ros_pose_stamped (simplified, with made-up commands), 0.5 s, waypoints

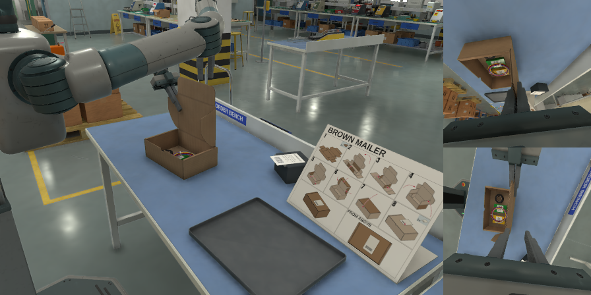R 712 -16 352, -2 0 -100, 100 3 -2, 42. L 672 108 192, 2 -71 -70, 100 3 0, 3. Base. Camera -145 -1063 684, 61 67 -43, 74 -67 1
right_pose: {position: {x: 0.7118, y: -0.0161, z: 0.3518}, orientation: {x: -0.697, y: -0.717, z: 0.006, w: 0.006}}
right_gripper: {position: 0.0422}
left_pose: {position: {x: 0.6717, y: 0.1085, z: 0.1920}, orientation: {x: 0.644, y: 0.661, z: -0.269, w: 0.276}}
left_gripper: {position: 0.0027}
base: {forward: 0.0000, left: 0.0000, turn_left: 0.000}

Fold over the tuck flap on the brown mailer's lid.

right_pose: {position: {x: 0.6761, y: -0.0155, z: 0.3195}, orientation: {x: -0.697, y: -0.717, z: 0.001, w: 0.000}}
left_pose: {position: {x: 0.6713, y: 0.1080, z: 0.1920}, orientation: {x: 0.645, y: 0.660, z: -0.269, w: 0.275}}
left_gripper: {position: 0.0000}
